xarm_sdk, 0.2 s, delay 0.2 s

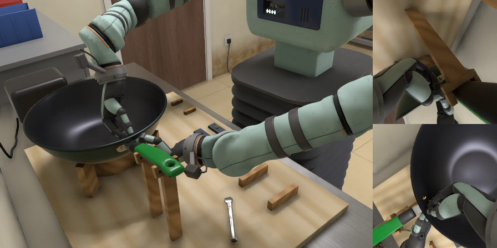R 580 -17 1017, 3 89 -46, 24 -46 -86, 0, tips 13 34 104, 18 43 104, 3 48 104. L 580 -3 1005, 47 -76 44, -7 46 88, 0, tips 14 -29 90, 16 -46 92, 6 -37 62. Base. Camera 831 484 1397, -52 -65 -56, -75 66 -7
right.set_servo_cartesian([579.5, -17.3, 1016.9, -118.4, -13.2, 5.3])
right.set_gripper_position(0)
right.move_thumb(12.6, 33.8, 104.1)
right.move_index(18.2, 43.2, 103.9)
right.move_middle(2.8, 48.2, 104.4)
left.set_servo_cartesian([580.2, -2.5, 1004.9, 63.7, 9.6, 27.2])
left.set_gripper_position(0)
left.move_thumb(14.4, -28.7, 90.4)
left.move_index(15.8, -45.5, 91.8)
left.move_middle(5.6, -36.7, 62.0)
base.move(0.0, 0.0, 0.0)

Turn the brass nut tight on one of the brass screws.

right.set_servo_cartesian([579.6, -15.5, 1015.7, -118.5, -13.1, 5.4])
right.set_gripper_position(6)
right.move_thumb(13.7, 37.0, 104.4)
right.move_index(17.1, 43.1, 103.9)
left.set_servo_cartesian([580.5, -2.1, 1005.0, 63.7, 9.6, 27.2])
left.move_thumb(15.4, -32.9, 88.3)
left.move_index(16.8, -43.6, 89.7)
left.move_middle(5.6, -36.8, 57.8)
